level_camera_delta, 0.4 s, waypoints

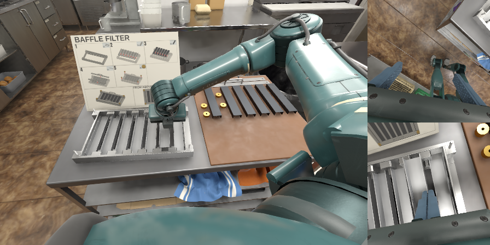R -53 437 417, -3 91 41, 100 0 7, 1. L -394 251 47, -1 100 0, 87 1 50, 110. Base. Head -30 46. Camera 490, 0 72 69, 100 0 0

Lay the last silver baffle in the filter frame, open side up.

R500516497498500500499 B500500500
